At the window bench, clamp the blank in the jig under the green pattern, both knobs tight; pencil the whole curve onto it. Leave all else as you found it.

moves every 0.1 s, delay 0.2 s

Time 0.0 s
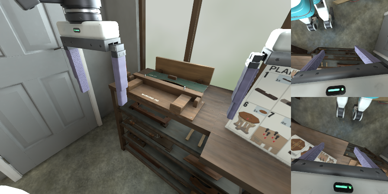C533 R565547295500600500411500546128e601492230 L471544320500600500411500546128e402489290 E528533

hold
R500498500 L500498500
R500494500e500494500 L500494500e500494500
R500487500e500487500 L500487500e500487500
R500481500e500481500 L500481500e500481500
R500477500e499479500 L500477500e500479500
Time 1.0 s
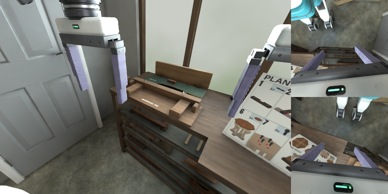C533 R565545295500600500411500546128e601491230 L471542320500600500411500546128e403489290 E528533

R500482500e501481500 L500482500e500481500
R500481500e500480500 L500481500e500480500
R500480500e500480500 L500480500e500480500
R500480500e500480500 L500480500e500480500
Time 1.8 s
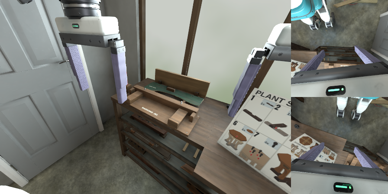C533 R565545295500600500411500546128e601491230 L470542320500600500411500546128e403489290 E528533

R500481500e501481500 L500481500e500481501
R500483500e501481500 L500484500e499481501
R500488500e502483500 L500488500e498483501
R500494500e501491500 L500494500
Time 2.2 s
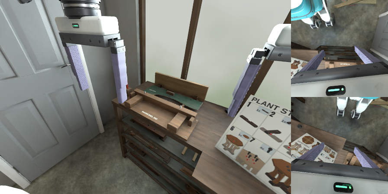C533 R565545295500600500411500546128e601493230 L471542320500600500411500546128e403490290 E528533

Re500498500
hold
hold
hold
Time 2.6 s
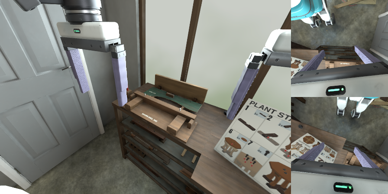C533 R565547295500600500411500546128e601492230 L471544320500600500411500546128e402489290 E528533

R500500500
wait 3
B500500502
B500500507
B500500515
B500500524
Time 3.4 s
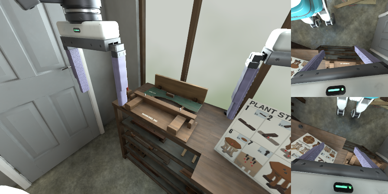C533 R565547295500600500411500546128e601492230 L471544320500600500411500546128e402489290 E528533

L499500500 B500500531
B500500539
R499500501 B500500546
L499500500 B500500552
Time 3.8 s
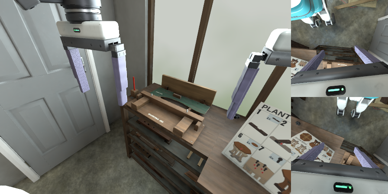C533 R565547295500600500411500546128e601492232 L470544320500600500411500546128e401489289 E528533

B500500558
B500500564
B500500569
B500500573
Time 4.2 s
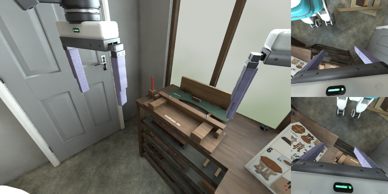C533 R565547295500600500411500546128e601492231 L470544320500600500411500546128e402489290 E528533

B500500576
L499499500 B500500579
R499499500 B500500581
B500500582
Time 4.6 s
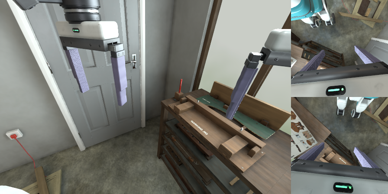C533 R565547295500600500411500546128e600492234 L470544320500600500411500546128e400490287 E528533

B500500582
B500500581
B500500580
B500500578
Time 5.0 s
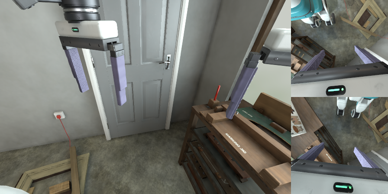C533 R565547295500600500411500546128e600492234 L470544320500600500411500546128e400490287 E528533

B500500576
B500500572
B500500568
R501500500 B500500562
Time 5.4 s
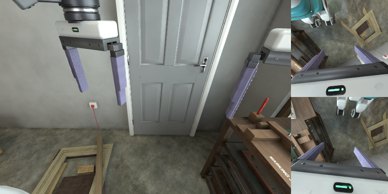C533 R565547295500600500411500546128e601492231 L470544320500600500411500546128e402490290 E528533

B500500557
L501500500 B500500551
B500500544
B500500537
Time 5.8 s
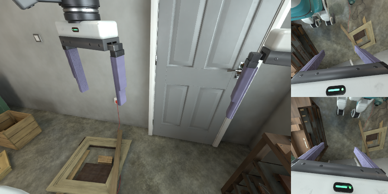C533 R565547295500600500411500546128e601492233 L470544320500600500411500546128e401489289 E528533

R501500499 B500500529
B500500521
L501500500 B500500514
hold
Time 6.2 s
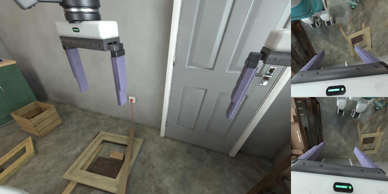C533 R565547295500600500411500546128e601492231 L470544320500600500411500546128e402489290 E528533

L501500500 B503500498
B510500491
B518500485
B526499478
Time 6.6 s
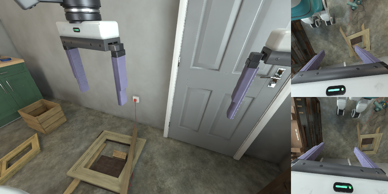C533 R565546295500600500411500546128e601492231 L471544320500600500411500546128e403489291 E528533

R501501501 B533499472
B540499466
R501501500 B546499461
L501501501 B552498456
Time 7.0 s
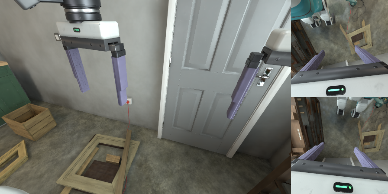C533 R565546295500600500411500546128e603492231 L471544320500600500411500546128e405489294 E528533

B557497452
R502500500 L502500500 B561497448
B564497445
B567496442
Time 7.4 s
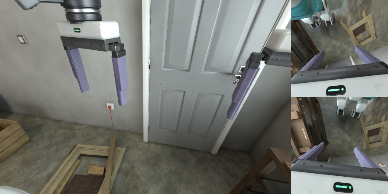C533 R565547295500600500411500546128e604492231 L471544320500600500411500546128e406489295 E528533

B569496440
B570496440
B571496440
B570496440
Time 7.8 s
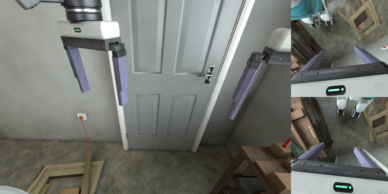C533 R565547295500600500411500546128e604492231 L471544320500600500411500546128e407489296 E528533

B568496441
B566497443
B563497446
B559497450
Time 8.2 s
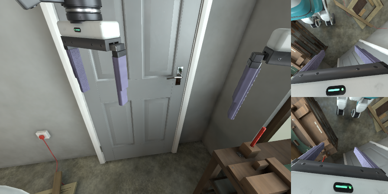C533 R565547295500600500411500546128e603492231 L471544320500600500411500546128e406489295 E528533

B554497454
B549498458
B543499463
B536499469
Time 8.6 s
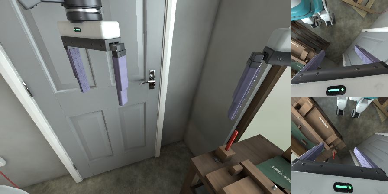C533 R565547295500600500411500546128e601492230 L471544320500600500411500546128e403489290 E528533

B529499475
L499499499 B522500481
R499500499 B515500487
R498500500 L498500499 B507500494
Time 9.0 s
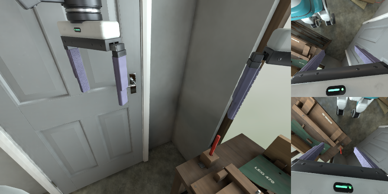C533 R565547295500600500411500546128e602492230 L471544320500600500411500546128e403489292 E528533

hold
R499499499
hold
hold
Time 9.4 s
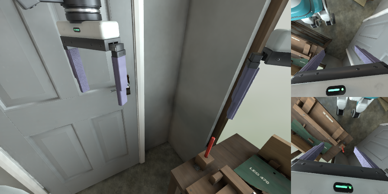C533 R565547295500600500411500546128e601492230 L471544320500600500411500546128e402489290 E528533

hold
E488504
E461514
E428526
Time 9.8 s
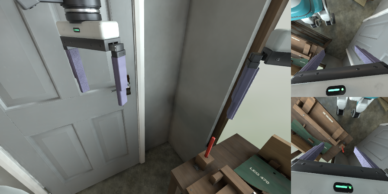C533 R565547295500600500411500546128e601492230 L471544320500600500411500546128e402489290 E528533

E400536
E389540
E398537
E426527
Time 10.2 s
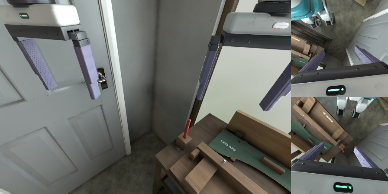C539 R541544312500600500401500517128e596490262 L444541307500600500401500517128e388487258 E510539

hold
hold
hold
hold
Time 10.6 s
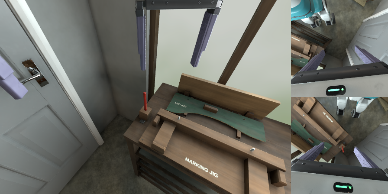C546 R514542322500600500401500486128e581487291 L422539287500600500401500486128e384484223 E492546

hold
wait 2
R508503503500505501460 L491501509503499500500
R517507507500510502460 L481504518506497501500
R527511512501515504460 L473512526508496501500
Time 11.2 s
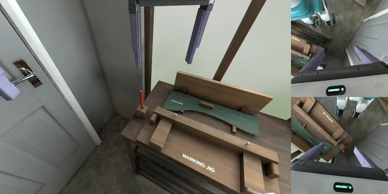C546 R513542322500600500401500485128e581488291 L421539287500600501401500485128e384485222 E491546

R536514516501520505500 L469519530509495501500
R544516520501526507500e543514487 L468526529508495500500
R550519522501530507460e545517482 L471529526507496500500
R553520522501531508467e544522481 L478525520506497501500
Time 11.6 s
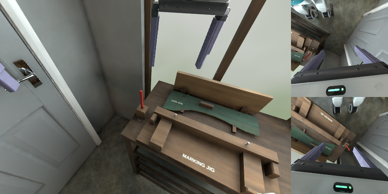C546 R526547328493600502401493512098e597493288 L409545298499599512402501478128e379491222 E491546

R554520522500531508500e541525480 L485517514505497501500
R554520522498532509500e536525480 L493508507
R554521522497533510500e532526480
R553523522497533510500e528527481
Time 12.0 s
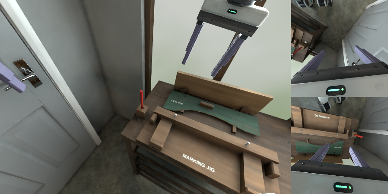C546 R546555337484598507415483551076e611501281 L401554305498598519403503474128e376496222 E491546

R552524523497532511500e522525483
R549527526495531511500 L500500500
R547529527494530511500
R546530528494530512500
